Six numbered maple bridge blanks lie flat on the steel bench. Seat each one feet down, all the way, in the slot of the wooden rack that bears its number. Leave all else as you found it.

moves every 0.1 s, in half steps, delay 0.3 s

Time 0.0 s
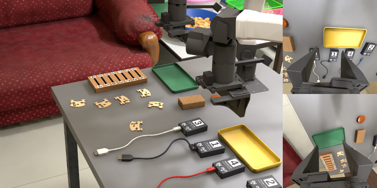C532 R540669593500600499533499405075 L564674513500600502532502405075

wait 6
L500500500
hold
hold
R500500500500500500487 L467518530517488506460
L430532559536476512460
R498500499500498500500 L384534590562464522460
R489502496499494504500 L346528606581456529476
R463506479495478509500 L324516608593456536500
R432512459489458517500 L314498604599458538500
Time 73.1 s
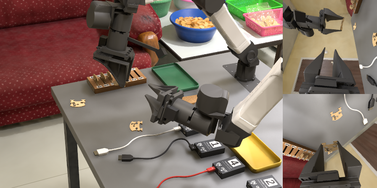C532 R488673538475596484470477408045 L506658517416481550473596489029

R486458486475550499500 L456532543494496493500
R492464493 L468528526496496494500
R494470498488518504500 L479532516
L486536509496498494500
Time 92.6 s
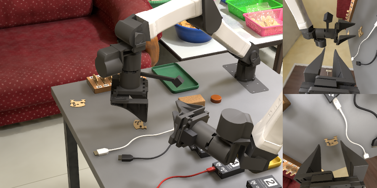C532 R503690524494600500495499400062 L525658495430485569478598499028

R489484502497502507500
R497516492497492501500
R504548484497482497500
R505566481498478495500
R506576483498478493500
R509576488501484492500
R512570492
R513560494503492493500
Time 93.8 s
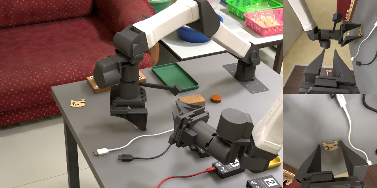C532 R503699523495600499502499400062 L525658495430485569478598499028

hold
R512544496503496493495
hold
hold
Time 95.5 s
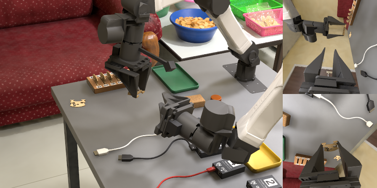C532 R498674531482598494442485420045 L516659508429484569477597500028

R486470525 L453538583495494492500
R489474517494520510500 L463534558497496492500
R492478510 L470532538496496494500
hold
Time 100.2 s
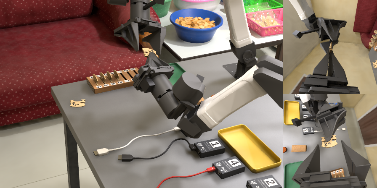C532 R506649540498572431414463465068 L511643538454455576457587525003

hold
R510488508499502502492
R500490511502506505500
R498490510506508507500
R503488503
R504488500506506507500
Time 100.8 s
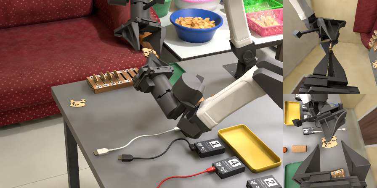C532 R506649540498572431414464464066 L511643538454455576457587525003

R507490498
hold
hold
R504496500502502505500
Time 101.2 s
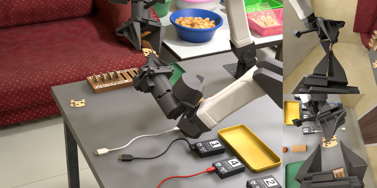C532 R506648540496573432414463465060 L511643538454455576457587525003

R504494500
R504494500502502505477
hold
R504492500
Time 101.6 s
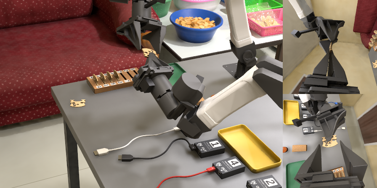C532 R506648540496574432414463465060 L511643538454455576457587525003

hold
hold
R504492500502502505490
hold
hold
L499512497501502503513
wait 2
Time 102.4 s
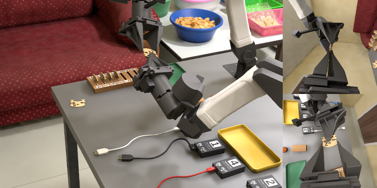C532 R506648540496574432414463465044 L511643538454455576457587525003

hold
R502500516506494511500 L503508486500502500512
R497516546516480519500 L513498466496502499500
R488538581529460537500 L514512435489496489500
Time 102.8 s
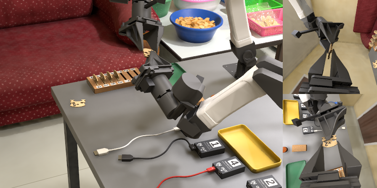C532 R506649540496574433414463465044 L511643538454455576456587525016

R481560611546438558500 L510542397479486477500
R468584629560422572500 L509542371474476473500
R467610631572410575500 L509528360473466475500
R466614622577402572500 L516518375474464479500
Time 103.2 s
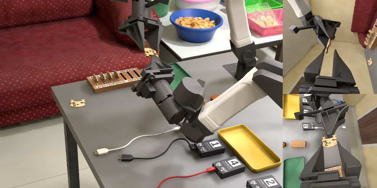C532 R506650544494577436420458457044 L512648535451460577461590522028

R458604615580396571500 L528514404477470483500
R449582616582394570500 L528514432482476487500
R446558619586396567500 L522512453487484489500
R446542619586402561500 L515508472
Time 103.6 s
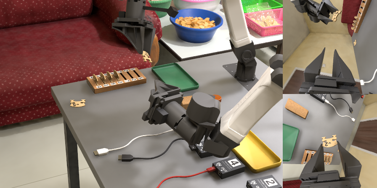C532 R502661560487589456456455422044 L513654514435477572473596507028

R442534613584408554500
R442540602576418542500 L502494488
R442554585566430529500 L500488489498494499500
R452566565552446520500
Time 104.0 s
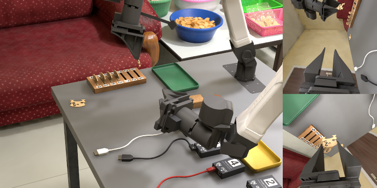C532 R497669572476594477499476403044 L517657508430484569478597500028

R468570544538462512500
R486570525526476506500
R498560510515488499500
R501544503
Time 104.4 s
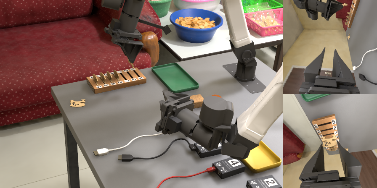C532 R491678585467594497534509406044 L517658508429485569479598499028

R499530497505496498500
R501524498
hold
hold
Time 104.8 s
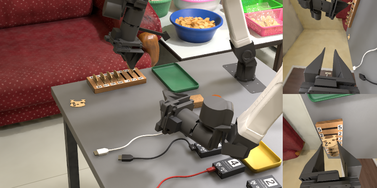C532 R491684587466594501539515409044 L517658508429485569479598499028

hold
R494522493497500497500
R487526489493504497500
R485530488
R485534488493504497500
R486528491
R486524491494502500500
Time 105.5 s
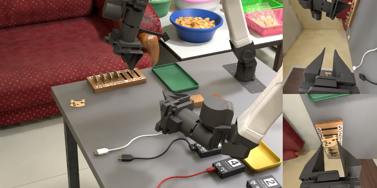C532 R491685587467594501539514409044 L517658508429485569479598499028

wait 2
R492522488494504498500
R492520486492504499500
R489520485491508501500
R487520482489510502500
R488520480489512502500
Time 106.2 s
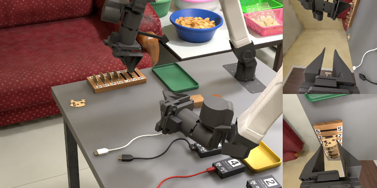C532 R491687587468595500539513409044 L517658508429485569479598499028

R490522481487510499500
R490522488487506499500
R490520494485498499500
R491508495484492502500
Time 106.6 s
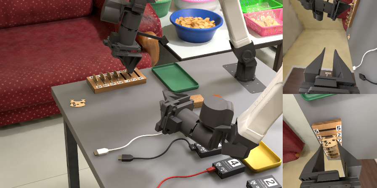C532 R490687586467595499536512407044 L517658508429485569479598499028

R490498494484488509500
R484494492484484513500
R478492490483482521500
R476486491478490530500
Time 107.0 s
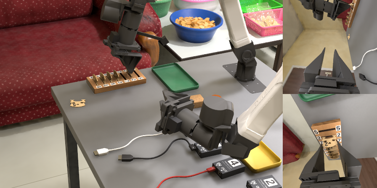C532 R490687586468595497535509407044 L517658508429485569479598499028

R475488493473498537500
R482494495474502539500
R490500498477502538500
R499504502482502531500
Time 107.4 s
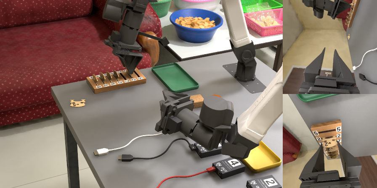C532 R491688587466594492537505407044 L517658508429485569479598499028

R507506503486502520500
R510508502491502512500
R512510502495502502500
R512510502
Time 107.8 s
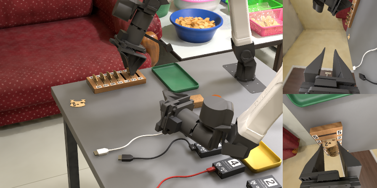C532 R492689587452586483536502407044 L517658508429485569479598499028

hold
hold
R512510502497502497512
hold
hold
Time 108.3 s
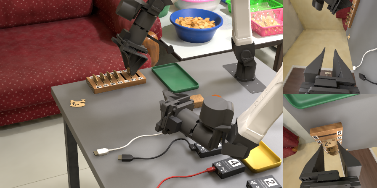C532 R492689588450584482536502407044 L517658508429485569479598499028

hold
R512486502496502499506
R515452506499502497500
R504430500500508494500
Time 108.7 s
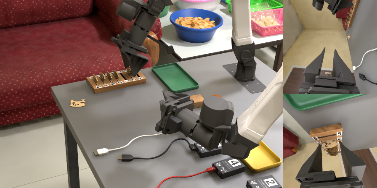C532 R492690588450585482536501407056 L517658508429485569479598499028

R478418485502518488500
R430414465503528493500
R394432440502534494500
R388480418502536488500
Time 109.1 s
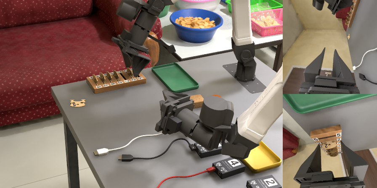C532 R493690588452586482536501407062 L517658508429485569479598499028

R400518410501538481500
R410538405503538482500
R416544401503538486500
R423548398501536492500
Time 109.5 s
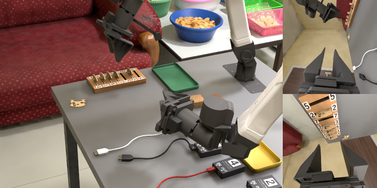C532 R477673580446583486527502404062 L517658508429485569479598499028

R432554397501534496500
R443562403500528500480
R450568412499524504500
R466574433499518502500
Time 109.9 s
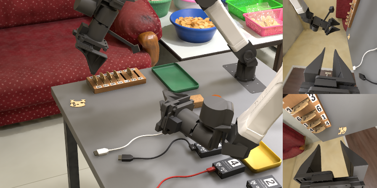C532 R461677564447584492515500401062 L517658508429485569479598499028

R486576463501512496500
R498564484504508495500
R499544497503506497500
R497532501503504497500
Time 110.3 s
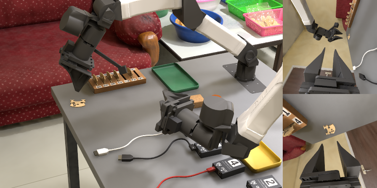C532 R452684549444583495506498400042 L517658508429485569479598499028

hold
hold
R494546510503506499500
R487556517
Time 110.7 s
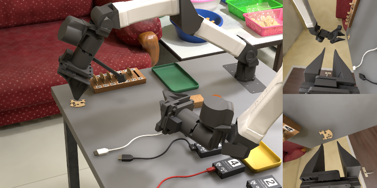C532 R452689547446584496505499400042 L517658508429485569479598499028

R487566518502508501500
R489568517
R490560515
R494556517503506499500
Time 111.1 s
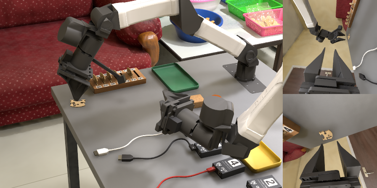C532 R452690548445584497504499400042 L517658508429485569479598499028

R502558518502506494500
R509560521504506491500
R511564521
R511564521504506489483
